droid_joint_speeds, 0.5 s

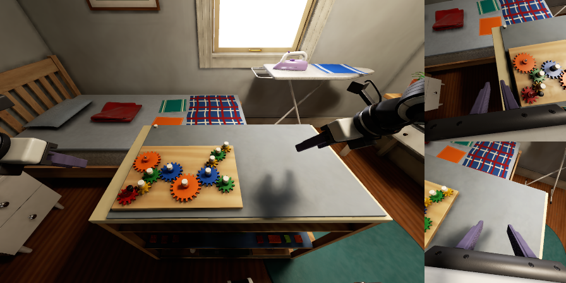R joints 117 88 -109 126 -100 72 34, 452 -370 155, 48 5 -87, 9 -100 0, 69. L joints 110 87 -101 125 -101 72 34, 454 369 156, 48 -4 -88, -10 -100 -1, 30. Torso joints 317. Base. Camera 152 -9 490, 73 -8 -68, -10 -99 0

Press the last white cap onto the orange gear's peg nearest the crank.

[0.00, 0.00, 0.00, 0.00, 0.00, 0.00, 0.00, 0.46, -0.07, -0.14, -0.03, -0.10, -0.06, -0.11, 0.07, 0.73, 0.000, 0.000, 0.000, 0.000]
